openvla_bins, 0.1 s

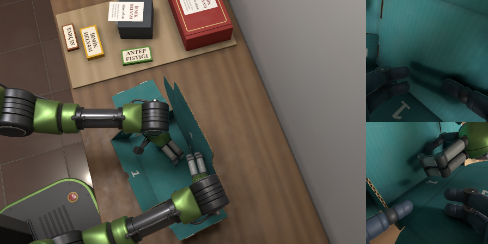R 34 129 1145, -17 -43 89, -18 -87 -46, 41, tips 0 -27 128, 12 31 131, -12 31 130. L -38 101 1238, 34 63 70, -60 -42 68, 42, tips 0 28 127, 12 -30 131, -12 -30 131. Base. Camera 1208, 0 -35 -94

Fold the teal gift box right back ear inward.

128 128 128 128 128 129 101 128 128 128 128 128 128 128 128 128 128 128 128 128 128 128 123 128 128 128 128 128 128 128 128 128 128 128 128
